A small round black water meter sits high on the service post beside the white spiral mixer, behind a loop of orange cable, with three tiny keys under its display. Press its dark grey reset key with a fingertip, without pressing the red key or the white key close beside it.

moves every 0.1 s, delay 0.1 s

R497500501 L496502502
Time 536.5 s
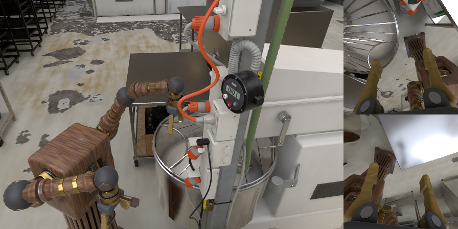C536 R452708380500600500456500410100e375672383 L506687487500600500456500410100e440662520

R498498501 L496499502
R498495501e520503503 L496497502e523512489
R498492501e520498503 L496493502e522507489
R498486501e519493502 L496488502e521501490
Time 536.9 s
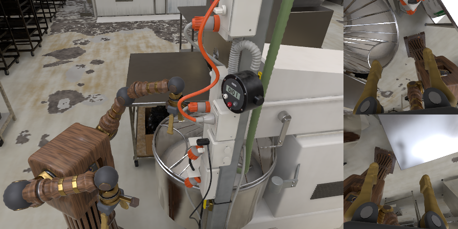C536 R453707380500600500456500410100e375671383 L506685487500600500456500410100e440661520

R497482501e519488502 L496483502e522497489
R498477501e520484502 L496479502e522493489
R498473501e520481503 L496475502e523491488
R498469501e521479505 L496470502e525492487
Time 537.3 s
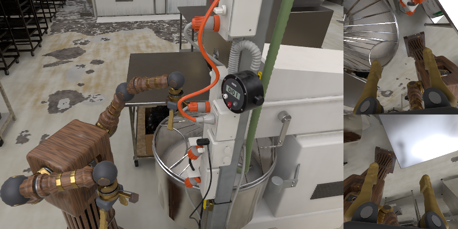C536 R453701380500600500456500410100e375666382 L506679487500600500456500410100e440656520

R497466502e521478505 L496468502e528493486
R497467501e521478505 L496469502e527493487
R498470502e521479504 L496473502e525491488
R498473501e521480503 L495475502e523490489
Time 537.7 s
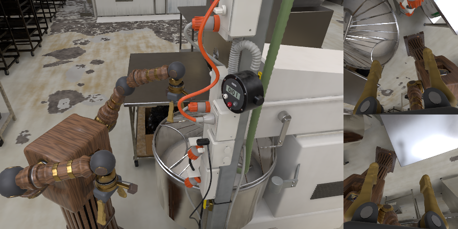C536 R453690380500600500456500410100e375656383 L506668487500600500456500410100e441647519

R497473501e521480503 L495476502e523490489
R497473501e521480503 L495475503e523491489
R497474501e521480503 L496476503e523491489
R498473501e521480503 L495475503e523491488
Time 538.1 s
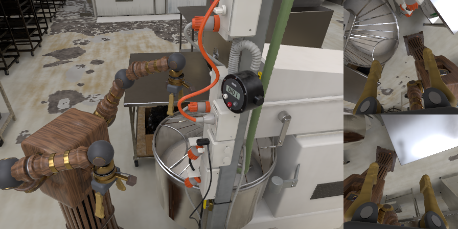C536 R452681380500600500456500410100e375647383 L506659487500600500456500410100e441638519

R498472501e522480503 L495474502e524491488
R497472501e521480503 L495475502e523490488
R497472501e521480503 L495475502e524491488
R497474501e521480503 L495476503e524491489
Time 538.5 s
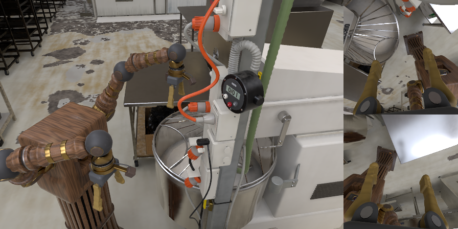C536 R452671380500600500456500410100e375637383 L506649487500600500456500410100e441629519

R498472502e522480504 L495475502e525492488
R498473502e522480503 L495476502e525491488
R497472502e522480504 L496475502e525491488
R497473501e522480503 L495474503e525491488
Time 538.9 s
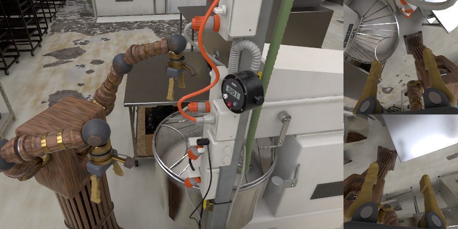C536 R453662380500600500456500410100e375628383 L506640487500600500456500410100e441619519

R497472501e522480504 L495474503e525492487
R497473501e522481503 L495476503e524492488
R497474501e523481503 L495477502e525492488
R497473501e523481504 L495475502e526493488
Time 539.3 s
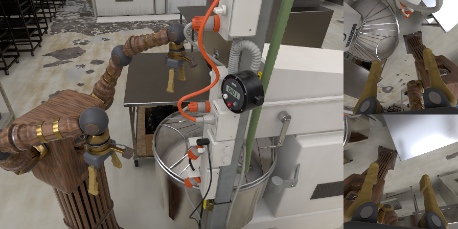C536 R452653380500600500456500410100e375619383 L506631487500600500456500410100e440610519

R498473501e523481504 L495475503e526492487
R498472501e523480504 L495475503e526492487
R497472501e524480504 L495475503e526492487
R497472501e523480504 L495474502e526492487
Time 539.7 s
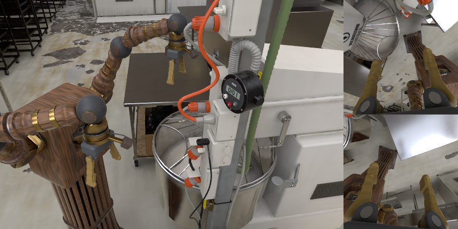C536 R453644380500600500456500410100e375609383 L506622487500600500456500410100e440600520

R497472501e523480504 L495474502e526492487
R497472501e523480504 L495475502e526491487
R497475502e523480503 L495478503e524490488
R497478502e522481502 L495481503e521488489
